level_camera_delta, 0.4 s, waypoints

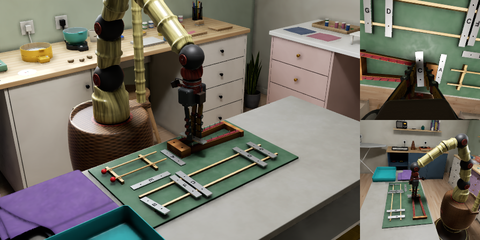R 35 707 1355, 1 100 0, -68 1 -74, 21. Base. Camera 789, -1 44 90, 100 1 0

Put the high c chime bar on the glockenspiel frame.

R481510522500521500492 B500500500
